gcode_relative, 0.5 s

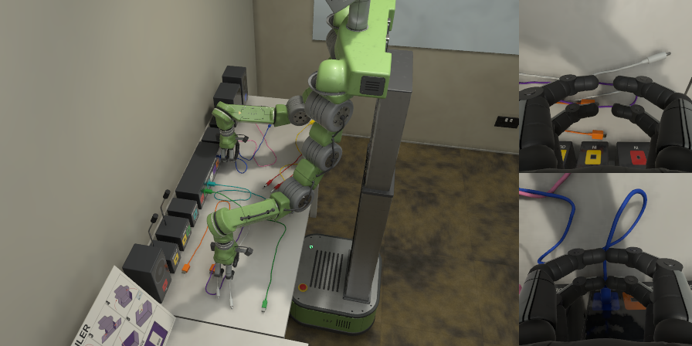R 510 -56 888, -5 0 -100, -1 100 0, 0, tips 19 -6 131, 18 7 132, -18 7 131, -18 -9 131. L 349 526 925, 0 0 -100, 0 100 0, 14, tips 19 15 130, 18 -15 130, -18 -16 130, -18 15 130. Base. Camera -19 1357 2249, 20 -69 -70, -97 -24 -4

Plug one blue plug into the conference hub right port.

T1 G91 G1 X8.4 Y0.3 Z2.7 A0.0 B0.0 C0.0 S0.4
T1 M100 (thumb) -0.4 1.8 -1.7
T1 M100 (index) 0.0 -3.1 -3.1
T1 M100 (middle) 0.0 -3.2 -3.1
T1 M100 (ring) 0.0 3.4 -3.0
T2 G91 G1 X-1.8 Y0.1 Z0.6 A0.0 B0.0 C0.0 S14.3
M100 (base) -0.4 0.0 0.0
